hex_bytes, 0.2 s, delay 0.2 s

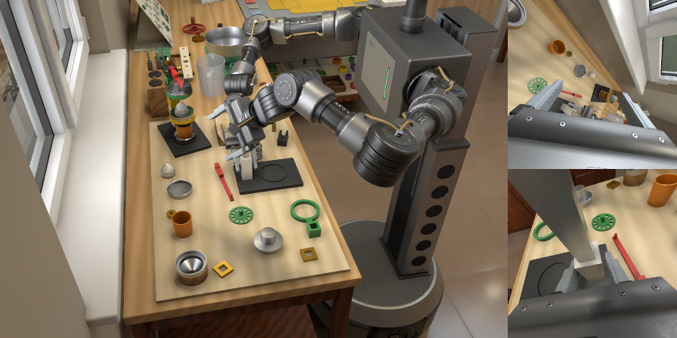R -40 974 1203, 15 59 -80, -98 0 -18, 47. L -93 714 1007, -64 68 35, -38 -68 63, 104. Base. Camera 1046, -1 63 77, 100 2 0

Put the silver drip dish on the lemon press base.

70B80E5DF7AB7A587A919753821AC68DD7D9A060DF800800800
